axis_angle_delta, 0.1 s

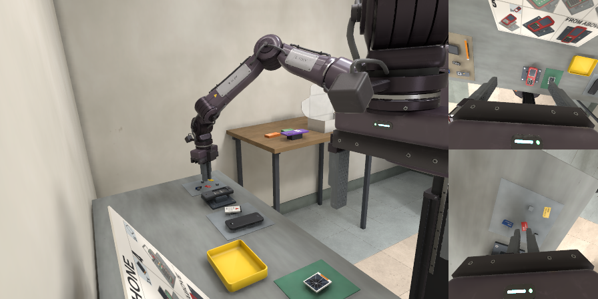R 355 -662 45, 1 0 -100, -93 -36 0, 13. L 527 122 294, 0 0 -100, 0 -100 0, 110. Base. Camera 810 267 466, -48 -83 -29, -85 52 -7

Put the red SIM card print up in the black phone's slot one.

right position: -0.2 0.0 -2.1; rotation: 0.45 0.78 0.43 0.5
left position: 0.1 0.0 -0.1; rotation: -0.26 0.89 0.39 0.1
base: 0.0 0.0 0.0
